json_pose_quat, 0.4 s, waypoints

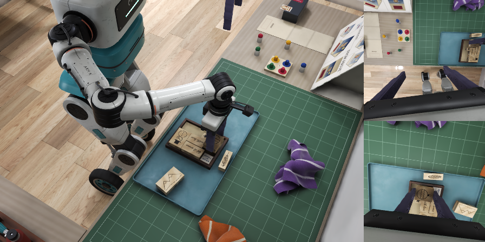R 536 -252 888, 0 0 -100, -18 -98 0, 58. L 470 102 1119, 0 0 -100, 0 -100 0, 128. Camera 667 -908 1865, -21 56 -80, 94 35 0
{"right": {"position": [0.536, -0.252, 0.888], "rotation": [0.001, -0.996, 0.091, -0.001], "gripper": 0.058}, "left": {"position": [0.470, 0.102, 1.119], "rotation": [0.000, 1.000, 0.001, 0.000], "gripper": 0.128}}

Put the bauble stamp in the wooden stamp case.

{"right": {"position": [0.530, -0.250, 0.869], "rotation": [0.001, -0.996, 0.087, -0.001], "gripper": 0.045}}
